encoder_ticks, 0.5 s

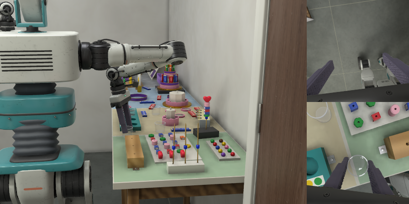R joints 96 79 -123 139 -111 84 -1, 251 -349 41, -9 -19 -98, -90 43 -1, 49. L joints 120 42 -95 105 -65 98 -115, 406 172 312, 0 0 -100, 0 -100 0, 128. Torso joints 374. Base. Camera -1308 -262 556, 96 -13 -24, -13 -99 0
3137,2942,650,3624,785,3000,2034,49,3409,2521,969,3248,1313,3167,739,128,374,0,0,2048

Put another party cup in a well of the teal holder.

3217,2965,736,3628,908,3096,1943,46,3408,2521,969,3247,1312,3167,739,128,374,0,0,2048
